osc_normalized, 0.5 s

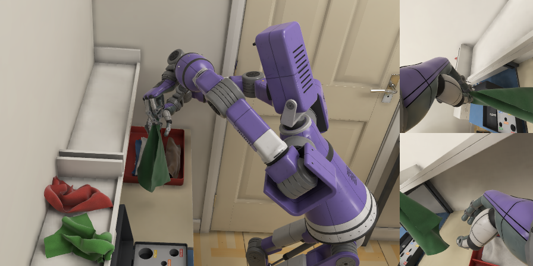R 574 -169 206, -26 84 -47, 95 30 0, 33, tips 15 23 124, 23 71 125, 6 71 125, -10 41 66. L 542 25 402, -26 54 -80, -72 -66 -21, 0, tips 15 -41 125, 25 -49 125, 6 -48 125, -10 -43 56. Base. Camera 242 1267 1305, 10 -80 -59, -98 -19 9

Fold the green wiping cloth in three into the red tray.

[0.000, 0.000, 0.000, 0.000, 0.000, 0.000, 0.30, 0.000, 0.000, 0.000, 0.000, 0.000, 0.000, 0.000, 0.000, 0.000, 0.000, 0.000, 0.000, 0.000, 0.000, 0.000, 0.000, 0.000, 0.000, 1.00, 0.000, 0.000, 0.000, 0.000, 0.000, 0.000, 0.000, 0.000, 0.000, 0.000, 0.000, 0.000, 0.000, 0.000, 0.000]
